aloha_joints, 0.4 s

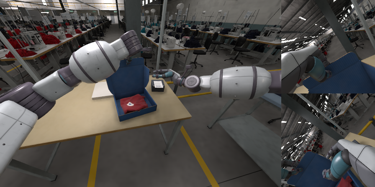R joints -44 112 51 113 135 17 50, 792 -240 257, 39 92 -11, 90 -40 -16, 45, tips 21 25 153, 30 91 155, 6 90 154. L joints 107 18 -68 97 19 -94 70, 878 -54 333, 44 7 -90, -88 -15 -44, 0, tips 22 -46 153, 30 -64 154, 6 -65 154. Torso joints 431. Base. Camera 222 -17 575, 76 -15 -63, -20 -98 0
[1.870, 0.316, -1.186, 1.686, 0.325, -1.641, 1.229, 0.00, 0.022, -0.046, 0.153, 0.030, -0.064, 0.154, 0.006, -0.065, 0.154, -0.767, 1.952, 0.889, 1.965, 2.354, 0.299, 0.877, 0.38, 0.021, 0.025, 0.153, 0.030, 0.091, 0.155, 0.006, 0.090, 0.154, 0.431, 0.000, 0.000, 0.000]

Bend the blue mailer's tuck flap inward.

[1.847, 0.341, -1.248, 1.761, 0.144, -1.617, 1.293, 0.00, 0.024, -0.062, 0.147, 0.029, -0.052, 0.149, 0.006, -0.059, 0.151, -0.767, 1.952, 0.889, 1.965, 2.354, 0.299, 0.877, 0.38, 0.021, 0.025, 0.153, 0.030, 0.091, 0.155, 0.006, 0.091, 0.154, 0.431, 0.000, 0.000, 0.000]
